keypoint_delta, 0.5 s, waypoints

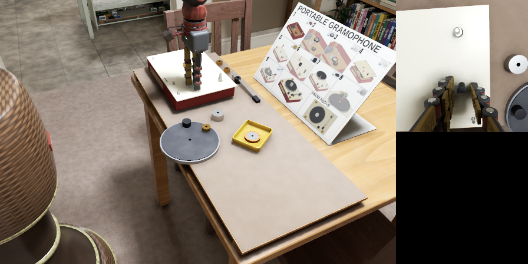R -9 552 888, 0 100 0, 39 0 -92, 26. Base. Camera 658, 0 65 76, 100 0 0

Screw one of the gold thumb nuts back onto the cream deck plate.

R503454509491501505511501493 B500500500
